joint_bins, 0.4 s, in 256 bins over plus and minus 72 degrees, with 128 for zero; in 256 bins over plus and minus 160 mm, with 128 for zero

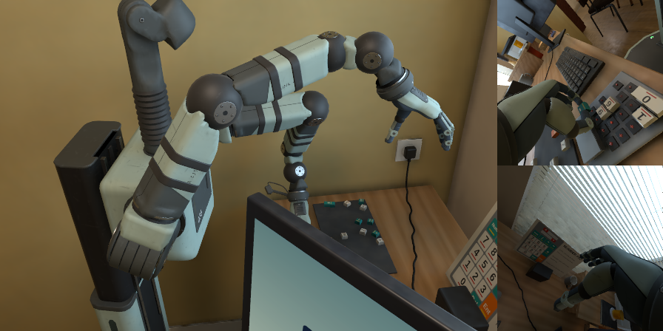R joints 156 -15 32 59 39 -54 -4, 562 15 565, 0 0 -100, 100 0 0, 81, tips 13 -10 103, 18 89 104, 3 90 105, -11 90 102. L joints 96 19 -34 108 -69 0 -107, 315 289 40, 1 0 -100, -25 97 0, 7, tips 15 -25 91, 15 -51 92, 6 -38 53, -9 -36 47. Torso joints 736. Base. Camera 402 -822 1065, -16 81 -56, 99 16 -6

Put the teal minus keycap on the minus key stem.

128 128 128 128 128 128 128 255 128 128 128 128 128 128 128 128 128 128 128 128 124 129 131 125 129 130 129 0 128 128 128 128 128 128 128 128 128 128 128 128 128 128 128 128
